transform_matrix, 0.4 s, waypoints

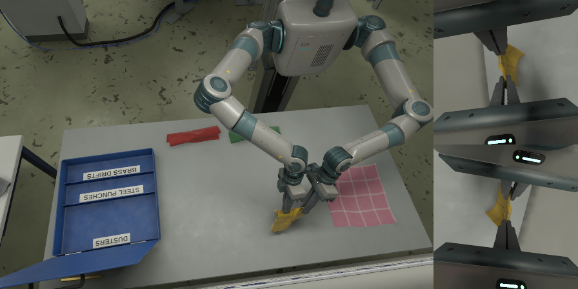R 740 -216 1038, 42 3 -91, 91 5 42, 2. L 744 -136 1018, 42 -25 -87, -91 -4 -42, 7. Base. Camera 943 -543 2045, -45 8 -89, 11 99 4
right matrix: -0.057 0.906 0.419 0.740 0.998 0.051 0.025 -0.216 0.002 0.420 -0.908 1.038; gripper: 0.002
left matrix: -0.070 -0.907 0.416 0.744 -0.967 -0.041 -0.252 -0.136 0.246 -0.420 -0.874 1.018; gripper: 0.007
base: 0.000 0.000 0.000

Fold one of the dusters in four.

right matrix: -0.051 0.901 0.431 0.745 0.999 0.047 0.020 -0.218 -0.002 0.432 -0.902 1.037; gripper: 0.000
left matrix: -0.073 -0.900 0.429 0.748 -0.966 -0.043 -0.255 -0.137 0.248 -0.433 -0.867 1.019; gripper: 0.008
base: -0.001 0.000 0.000
